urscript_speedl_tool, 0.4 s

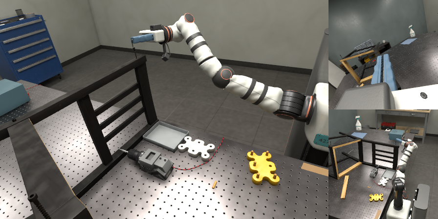R -130 233 813, -80 -10 -59, -60 16 79, 3. Camera 627, -5 56 82, 100 10 0

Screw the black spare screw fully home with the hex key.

speedl(in_tool([-0.002, -0.007, -0.001, -0.03, 0.00, -0.02]), a=5)
rq_move(249)
